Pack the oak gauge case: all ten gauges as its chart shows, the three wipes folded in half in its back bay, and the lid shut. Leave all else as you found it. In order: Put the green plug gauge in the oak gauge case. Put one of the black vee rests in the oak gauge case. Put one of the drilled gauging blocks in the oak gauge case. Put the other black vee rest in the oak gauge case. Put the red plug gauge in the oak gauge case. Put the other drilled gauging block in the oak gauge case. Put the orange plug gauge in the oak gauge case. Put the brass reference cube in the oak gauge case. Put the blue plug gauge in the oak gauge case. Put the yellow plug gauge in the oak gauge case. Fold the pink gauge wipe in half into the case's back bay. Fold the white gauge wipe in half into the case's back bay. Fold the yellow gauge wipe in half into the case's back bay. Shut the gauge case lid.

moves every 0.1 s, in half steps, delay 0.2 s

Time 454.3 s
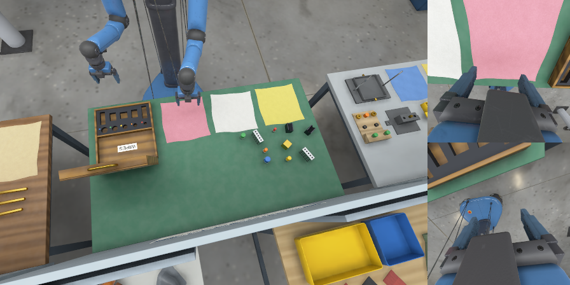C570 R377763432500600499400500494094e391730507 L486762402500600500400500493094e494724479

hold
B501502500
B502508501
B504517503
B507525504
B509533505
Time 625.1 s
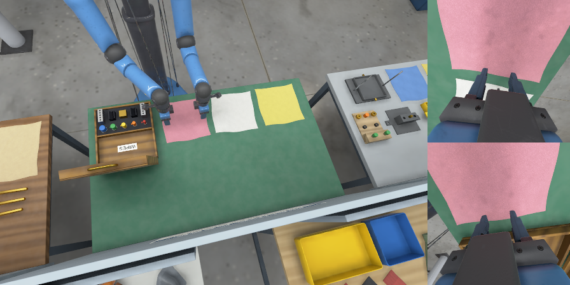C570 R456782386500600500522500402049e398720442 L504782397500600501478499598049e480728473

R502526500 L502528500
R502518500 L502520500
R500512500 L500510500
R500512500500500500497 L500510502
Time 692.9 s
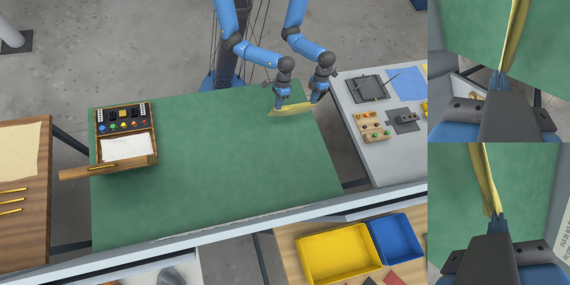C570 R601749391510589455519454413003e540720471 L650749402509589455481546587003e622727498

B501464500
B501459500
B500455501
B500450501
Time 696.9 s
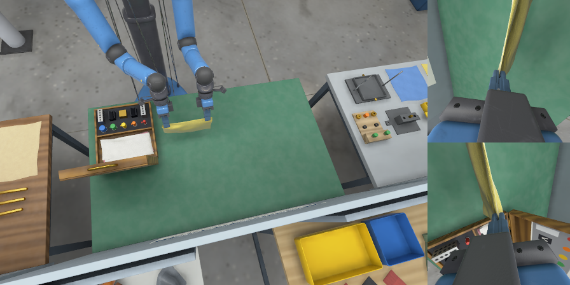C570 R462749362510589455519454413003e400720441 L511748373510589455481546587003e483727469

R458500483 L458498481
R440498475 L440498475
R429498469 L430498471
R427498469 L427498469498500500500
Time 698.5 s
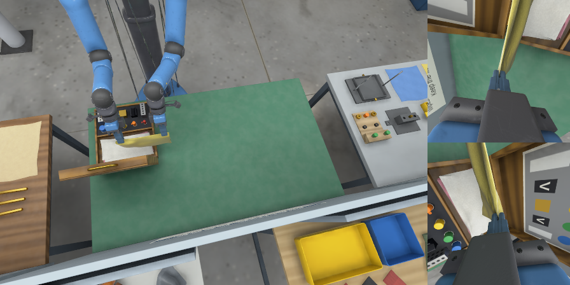C570 R409748339510588454518453414003e380723438 L458748350510589455481546586003e467720451

R432502471 L432500473
R440504473 L440504473
R456510475 L456510475
R470516479 L470514479
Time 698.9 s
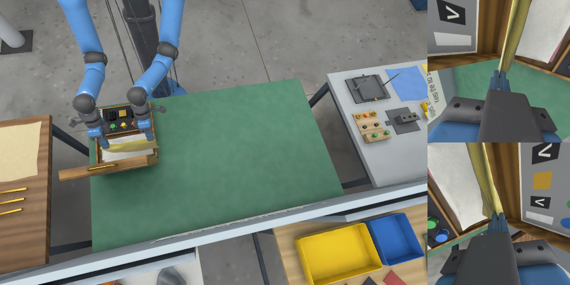C570 R393748333510588454518453414003e376722434 L442748343510589455481546587003e460715444

R480518482 L480516482
R486516484 L486518484
R490512488 L490514488
R494508492 L494508494
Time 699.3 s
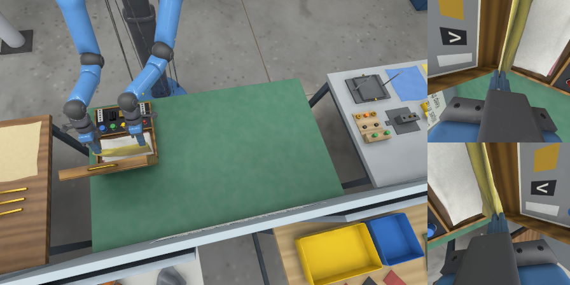C570 R386752328510588454518453413003e373721431 L434751338510589455481546587003e456711439

L496502498
R498500500
L502500500
L502500500
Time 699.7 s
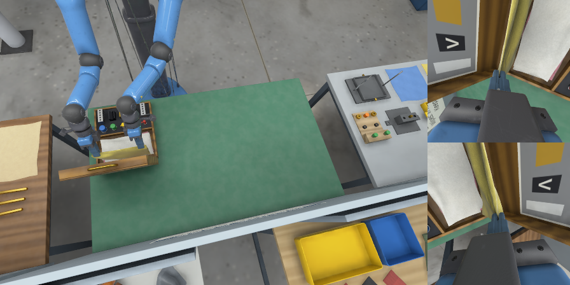C570 R384754326510588454518453414003e373721430 L433753336510589455481546587003e455709437

hold
hold
hold
hold
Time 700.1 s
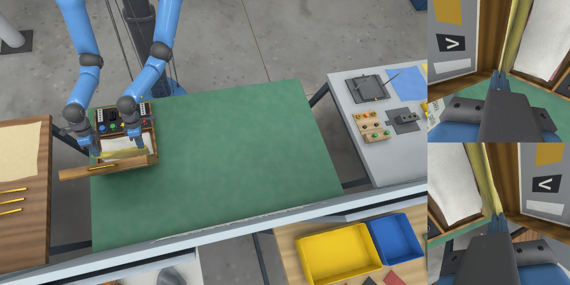C570 R384754326510588454518453414003e373721430 L433754336510589455481546586003e455709437

R502498502 L502498502
hold
hold
hold
hold
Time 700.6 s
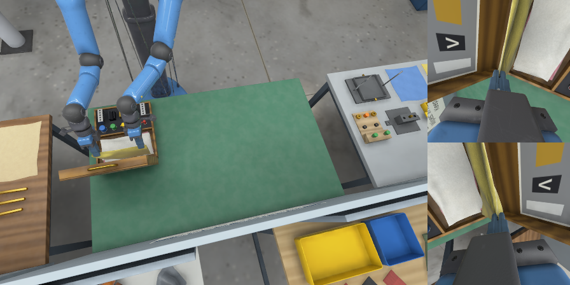C570 R384754326510588454518453414003e373721430 L433753336510589455481546586003e455709437

R500504498 L500502500
R500508498 L500506500
R500512496 L500512502498502498500
R500518496 L498518504
R498518502 L498518508
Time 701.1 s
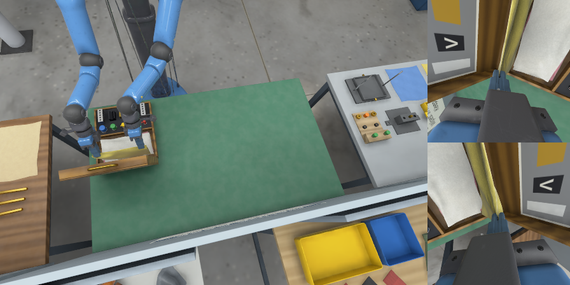C570 R384755325510588454518453414003e373721430 L433754336510588454481547586003e455709437

R498516510 L498516512
R496514518 L496516516
R496512522 L496514518
R496512522 L496514518
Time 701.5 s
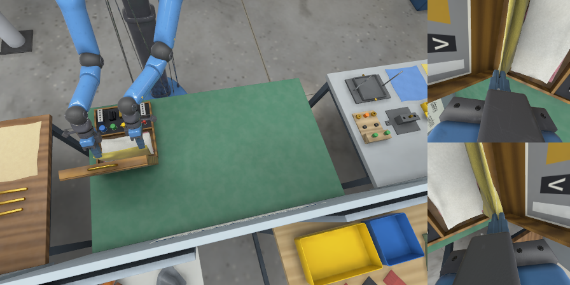C570 R384759326510588454518453414003e373721431 L433758338510588454482547586003e455711439

R496514522500498500500 L498516518
R496516520 L498516518
R494516520 L496514516
R494516520 L496516516
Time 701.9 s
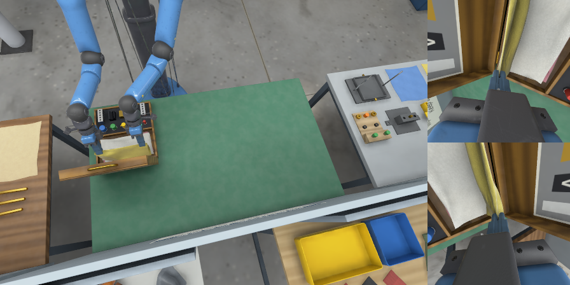C570 R383762331510588454519453414003e372723436 L432762342510588454482547586003e456713443

R496516518 L498514516
R498512514 L498510512
R498506508 L498506508
hold
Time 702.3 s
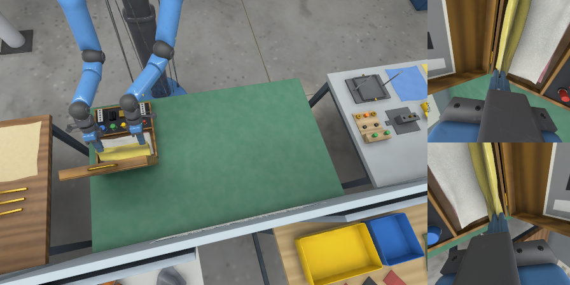C570 R382766335510588454519453414003e372725440 L431765345510588454482547586003e456715446

hold
R500500500 L502500500
hold
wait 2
R500500504 L500500502
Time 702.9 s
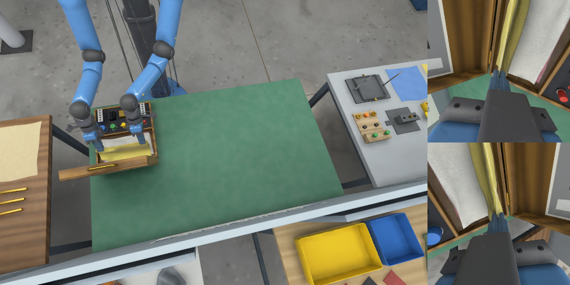C570 R382766336510588454519453414003e372725442 L431766346510588454482547586003e456716447

R498498508 L498500504
R498498514 L498502510
R496496518 L498502514
R496496520 L496502514
R496496520500502500500 L496504514
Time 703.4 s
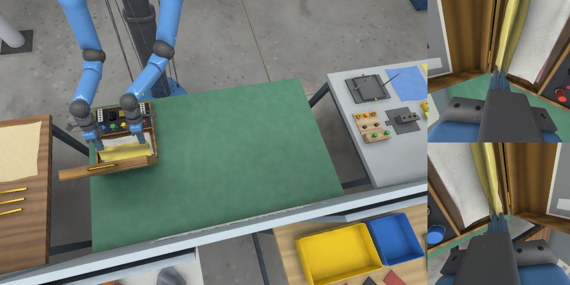C570 R382766337510588454519453414003e372726443 L431766347510588454482547586003e457716447

R498496520 L498504514500498502500
R498498518 L498504514
R498498514 L498502510
R498498508 L498502506
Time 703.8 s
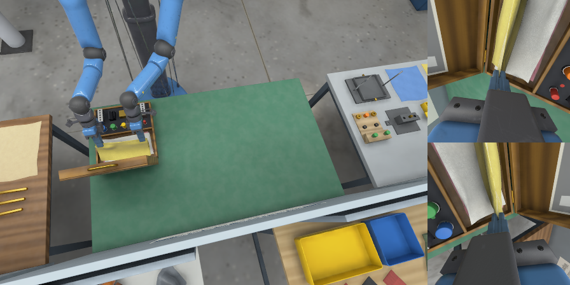C570 R381765341510588454518453414003e371727447 L430767350510588454482547586003e457718450

R500498504
hold
hold
hold
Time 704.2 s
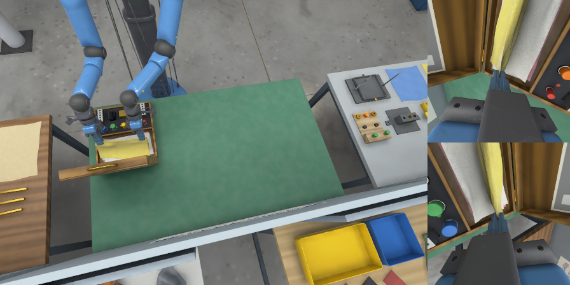C570 R380765344510588454518453414003e371727449 L429767352510588454481547586003e457718451

R500502502 L500502502
R498508502 L500504504
R498516502 L500510508
R500520504 L500516512
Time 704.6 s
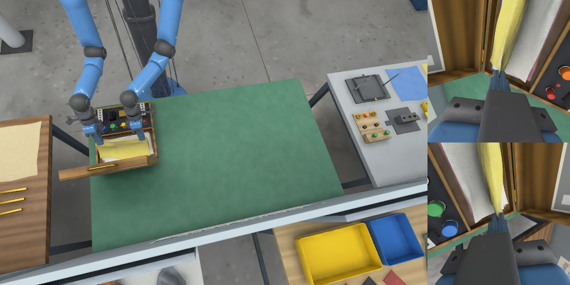C570 R380765344510588454518453414003e371727449 L429768352510588454481547586003e457718451

R500522506 L500518514502502498500
R498524506 L500518514
R498524506498500502500 L498518514
R498522506 L498518514
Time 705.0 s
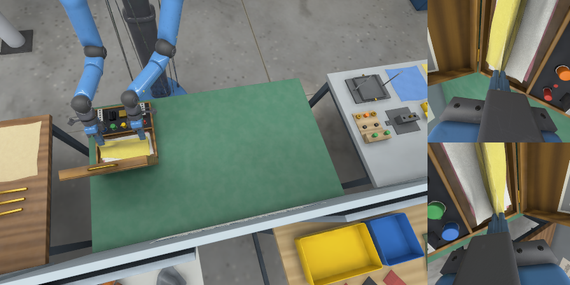C570 R380770345510588454518453413003e371728451 L429771354510588454482547586003e458719453

R498522510500500500500 L498518514
R498520514 L498518514
R496518516 L498518516
R496518514 L498518516
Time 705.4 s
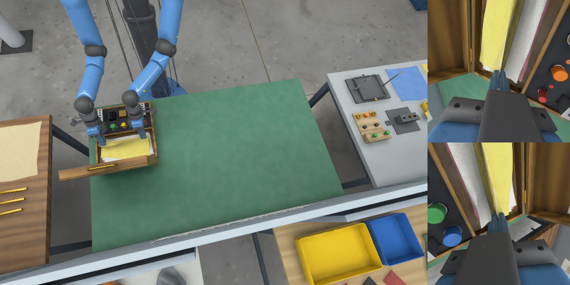C570 R380775346510588454519453414003e371728453 L429775357510589455482546587003e458720455

R496520514 L498518514
R498518514 L498516512
R498512510 L498512510
R498508506 L500506506
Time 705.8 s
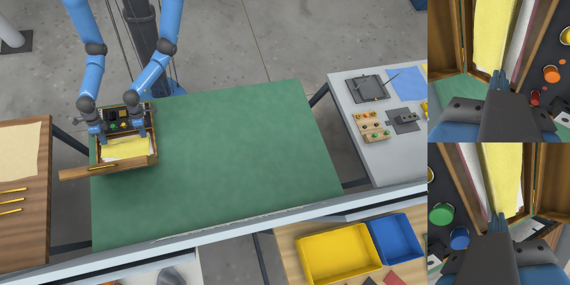C570 R379779349510588454519453414003e371729456 L428779360510589455482547587003e459721458

R498504504 L500502504
hold
hold
hold
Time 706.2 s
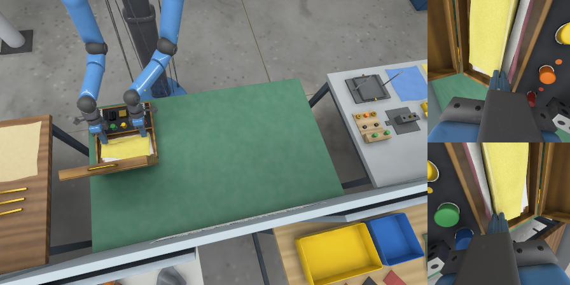C570 R379782351510588454519453414003e371729458 L428781361510589455482547587003e459722459

R500500502
R500500504
R498498510 L500502502
R498496514 L500502504
R498496514 L500500506
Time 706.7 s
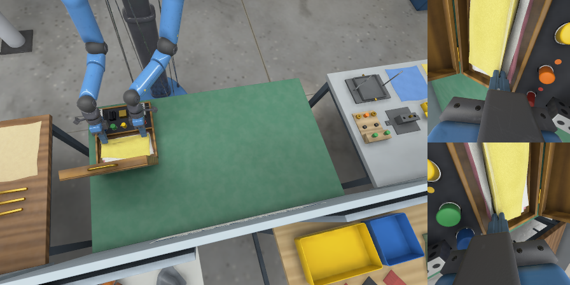C570 R379781352510588454519453414003e371729458 L428781361510589455482546587003e459722459

R498498512 L500500506498498500500
R498500510 L498500504
R498498506
L500498500
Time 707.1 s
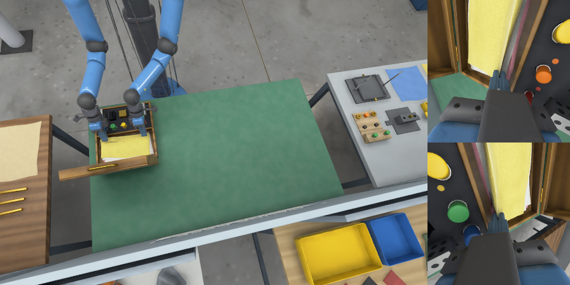C570 R378781354510588454519453414003e370729461 L428782363510588454481547586003e459722460

R500500502
hold
hold
hold
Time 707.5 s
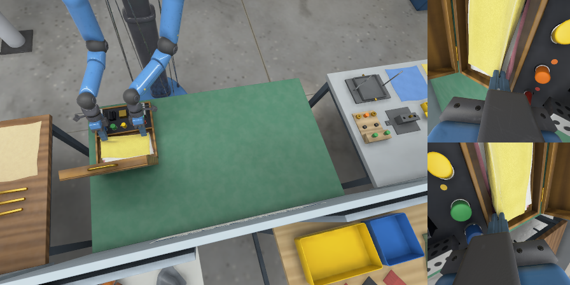C570 R378781355510588454519453414003e370729462 L427781363510588454481547586003e459722460

R500498500
hold
R500496500 L500498502500500502500
R498494500
L500498504
R500498502500498498511 L500498504500500500511
hold
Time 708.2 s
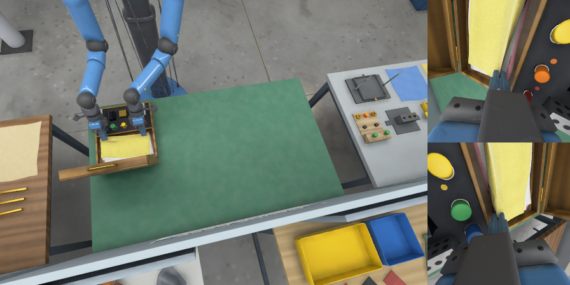C570 R378780355510588454519453414003e370729462 L427781363509588454481547586003e459723460

R500498500500500500500 L500500500
hold
R500500500
hold
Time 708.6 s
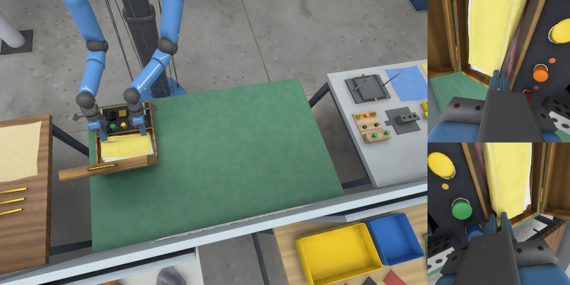C570 R378780355511588454519453414014e370729462 L427781363509588454481547586003e459723461

hold
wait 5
R500496502 L500496502
R500492504 L500492504
R498486506 L498486510
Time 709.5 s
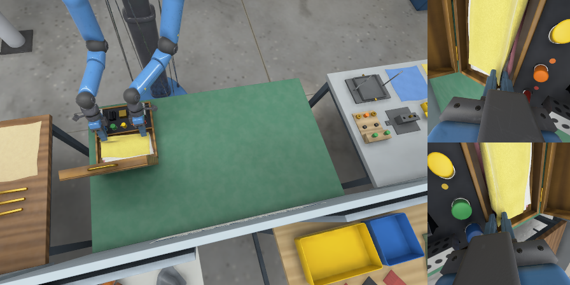C570 R378780355510588454519453414014e370729462 L427781363509588454481547586014e459723460

R498482510 L498480512
R498480512 L498478514502502498500
R496478512 L496478514
R496478512 L496476512500500500500
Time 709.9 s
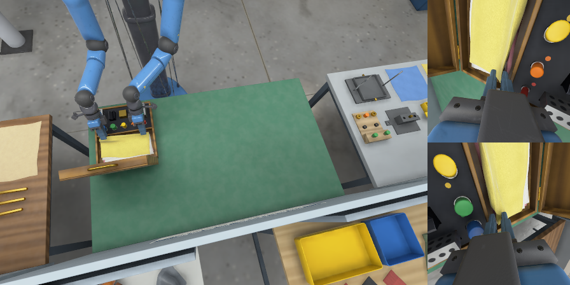C570 R378777357510588454519453414014e370730463 L427778365509588454481547586014e460723462

R498478510502500500500 L496476512
R498474510504500502500 L496472514502500500500
R498468510504500502500 L498468514506500500500
R498462508508500502500 L498462516510500502500
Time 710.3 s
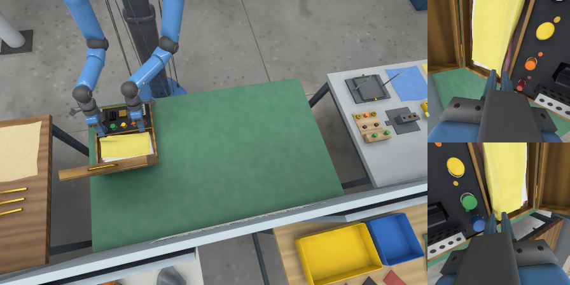C570 R377773359510588455519453414014e370730465 L426773368509589454482547587014e460724464

R498462508514502502500 L496460514512500502500
R500470506512500502500 L498468510512500502500
R500482504508500502500 L498478506508500502500
R500490502
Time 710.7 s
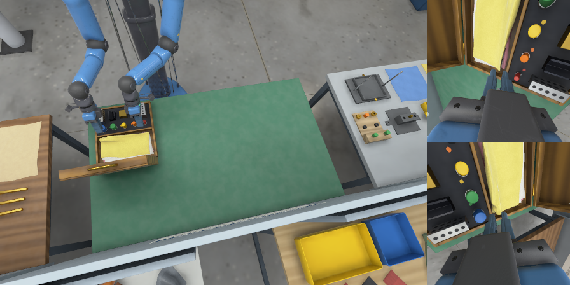C570 R376765361509591460519459411014e370729462 L425765371508591460481541589014e460724463

R500496500502500500500 L500498502502500500500
hold
hold
hold
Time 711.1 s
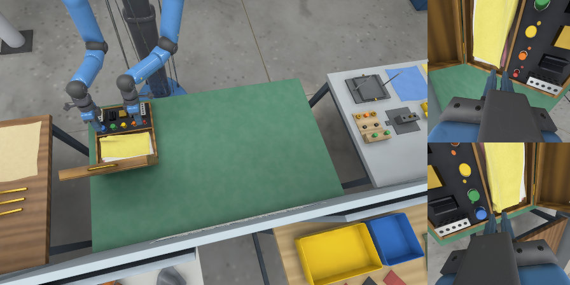C570 R376762362508593464520463409014e370729460 L425762372508593464481537591014e459723462

B496501500
B484501500
B470500500
B462499500
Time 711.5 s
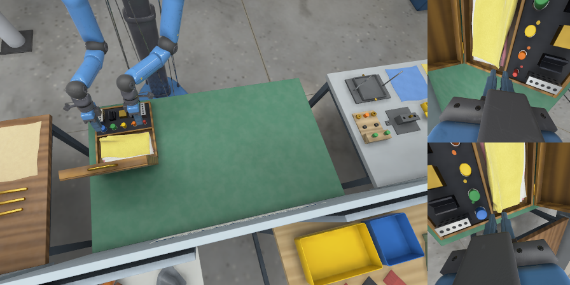C570 R376763362508593464520463409014e370729460 L425763373508593464481537591014e459723462

B467500500
B482500500
hold
hold
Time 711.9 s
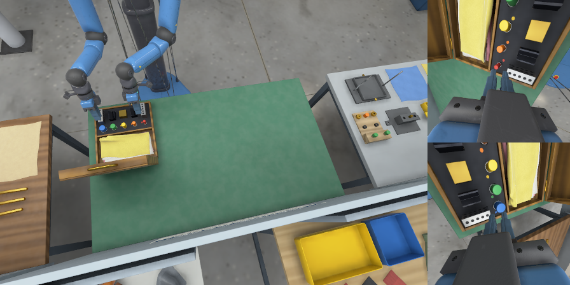C570 R373761379508593463519462409014e368729474 L422761389508593463481538591014e456723476

hold
hold
hold
hold
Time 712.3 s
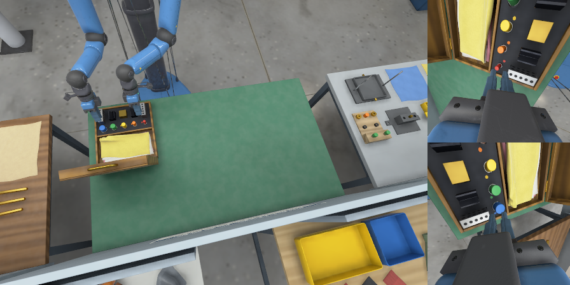C570 R374763374508593465520464409014e367729475 L423763385507593465481536591014e456723477

hold
hold
hold
R506494486500500500500 L506504494502500500503 B500500500
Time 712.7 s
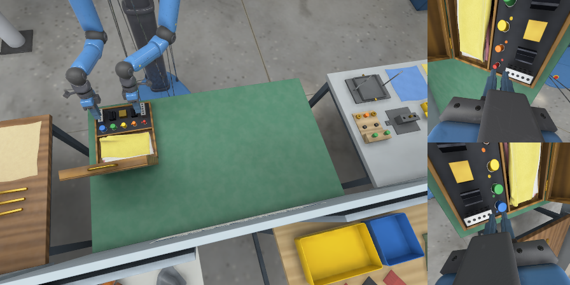C570 R373762378508593463519463409014e367729475 L422762388508593463481537591014e456723476

R508476484496500500503 L512500502502500500510
R514452478494500498500 L520494510
R521436470492500498500 L526490512500500500508
R525428462490500498500 L532492509502500502500
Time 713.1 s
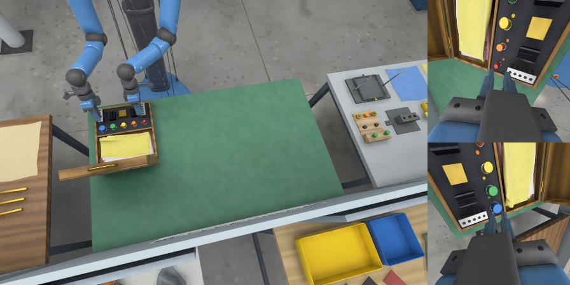C570 R375759374508592462520462410016e368729474 L424763387508593465481536591024e457723477

R527426454490500498500 L536496507504500502508
R527428452490500498500 L536498505
R527428454490500498504 L532496507504500500508
R527424456488500498500 L534496511
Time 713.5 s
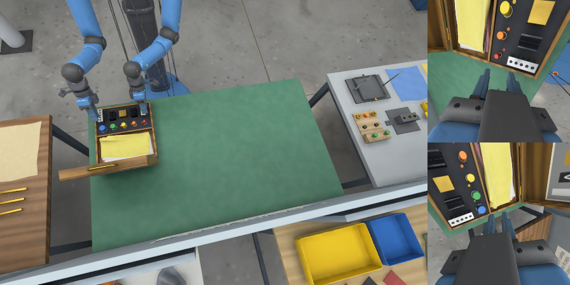C570 R380743366510589456519455413017e369727464 L431761390507594466481534592039e460725479

R525424458488500498500 L534494511502498500507
R527424458490500498500 L534494511502498500500
R527426456490500498503 L532496511504500500507
R527428454490500498500 L534498511
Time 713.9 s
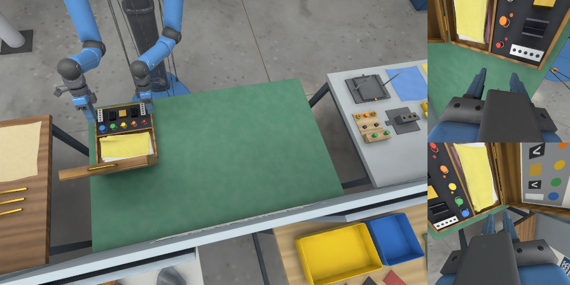C570 R386727356511585448518447417021e371724452 L438760391507595468480532592054e463726481

R529432450492500498500 L534498509504500500506
R531438449494500498500 L534498511
R535440445 L532496513504500502505
R535440445 L532498515504500502500
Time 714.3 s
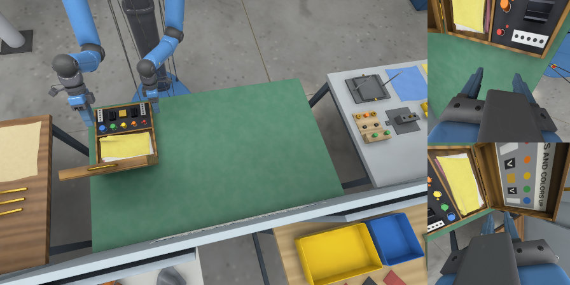C570 R392711345512581443517442421024e375717439 L446759394506595471480530593067e465726483

R535442443498500500500 L534500513504500500505
R535444443 L534500515504500500500
R535444443496500500500 L532498515504500500505
R535444441 L532500515504500500500
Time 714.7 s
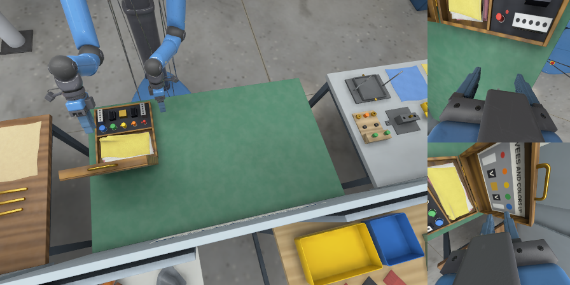C570 R400698332512581442517441421024e380706425 L453759397505596474480527594077e468727486

R533450441 L532500515504500500505
R531466437 L532498515504498500500
R529484430502500500500 L532500515504500500505
R527500426504500500500 L532500515504500502500
